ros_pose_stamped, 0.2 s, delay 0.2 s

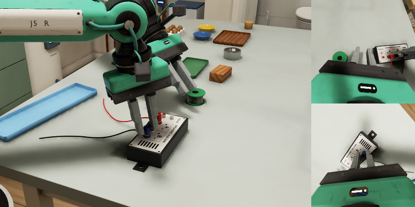R 845 -112 59, 16 3 -99, -75 -64 -15, 19. L 889 51 73, 65 -27 -71, -39 -92 0, 22. Camera 1031 -695 421, -25 85 -46, 96 28 0
right_pose: {position: {x: 0.8454, y: -0.1116, z: 0.0593}, orientation: {x: -0.903, y: 0.422, z: -0.066, w: 0.050}}
right_gripper: {position: 0.0190}
left_pose: {position: {x: 0.8887, y: 0.0506, z: 0.0734}, orientation: {x: 0.907, y: -0.181, z: 0.372, w: 0.077}}
left_gripper: {position: 0.0218}

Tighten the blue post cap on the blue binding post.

right_pose: {position: {x: 0.8456, y: -0.1118, z: 0.0593}, orientation: {x: -0.891, y: 0.446, z: -0.066, w: 0.051}}
right_gripper: {position: 0.0090}
left_pose: {position: {x: 0.8887, y: 0.0505, z: 0.0733}, orientation: {x: 0.907, y: -0.181, z: 0.372, w: 0.077}}
